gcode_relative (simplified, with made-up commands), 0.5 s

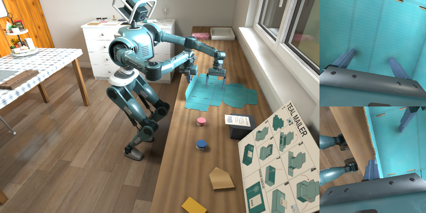R 432 -43 73, 1 26 -97, 100 1 1, 0. L 598 44 17, 0 -31 -95, -100 -1 0, 100. Base. Camera 722 -1252 694, -33 76 -56, 93 37 -4

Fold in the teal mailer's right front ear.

T1 G91 G1 X-22.2 Y0.3 Z9.1 A-3.8 B-0.4 C-0.1 S0.0
T2 G91 G1 X0.0 Y0.0 Z0.0 A0.0 B0.0 C0.0 S100.0
